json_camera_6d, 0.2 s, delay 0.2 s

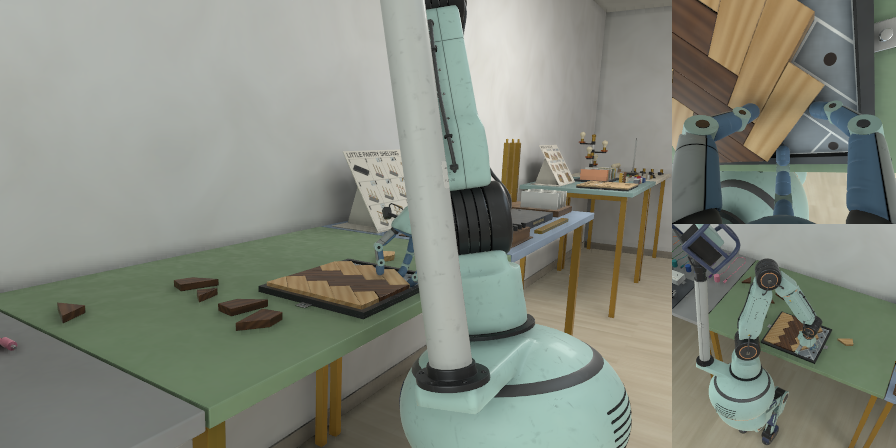R 136 109 1172, -29 95 13, 94 27 19, 65, tips 0 -40 147, 37 20 147, -35 19 147. Base. Camera 1130, 2 -99 -17
{"arm": {"position": [0.136, 0.109, 1.172], "rotation": [-0.148, -0.174, 0.974, 0.945, 0.266, 0.191], "gripper": 0.065, "thumb": [0.000, -0.040, 0.147], "index": [0.037, 0.020, 0.147], "middle": [-0.035, 0.019, 0.147]}, "base": [0.000, 0.000, 0.000]}

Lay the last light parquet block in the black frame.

{"arm": {"position": [0.135, 0.107, 1.171], "rotation": [-0.148, -0.174, 0.973, 0.944, 0.267, 0.192], "gripper": 0.063, "thumb": [0.000, -0.039, 0.147], "index": [0.035, 0.020, 0.147], "middle": [-0.036, 0.020, 0.147]}, "base": [0.000, 0.000, 0.000]}
